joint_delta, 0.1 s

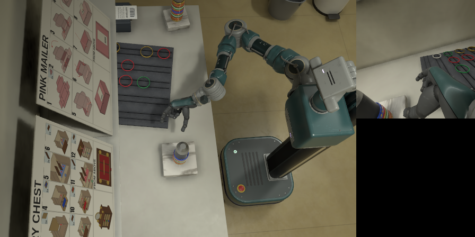R joints 55 53 -63 127 26 -63 119, 550 -56 115, 34 67 -66, 89 -46 -1, 52, tips 15 1 125, 15 92 125, 6 43 73, -10 40 65, -22 41 57. Torso joints 623. Base. Camera 687 458 1514, -11 -36 -93, -99 10 8

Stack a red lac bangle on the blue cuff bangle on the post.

R494516520456496489511501t500500500i500500500m500500501r500500501l500500501 B500500500
